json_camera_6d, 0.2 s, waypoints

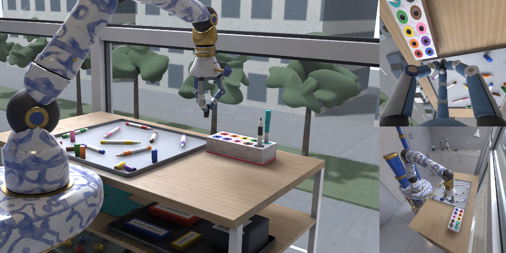R 49 -62 1350, 3 95 32, -98 9 -15, 10, tips 0 -14 146, 11 6 146, -11 6 146. Base. Camera 1222, 2 -97 -25
{"arm": {"position": [0.049, -0.062, 1.350], "rotation": [0.173, 0.313, -0.934, -0.984, 0.088, -0.153], "gripper": 0.010, "thumb": [0.000, -0.014, 0.146], "index": [0.011, 0.006, 0.146], "middle": [-0.011, 0.006, 0.146]}, "base": [0.000, 0.000, 0.000]}

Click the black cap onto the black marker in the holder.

{"arm": {"position": [0.111, -0.085, 1.324], "rotation": [0.174, 0.311, -0.934, -0.984, 0.089, -0.153], "gripper": 0.000, "thumb": [0.000, -0.005, 0.142], "index": [0.000, 0.000, 0.140], "middle": [0.000, 0.000, 0.139]}, "base": [0.000, 0.000, 0.000]}
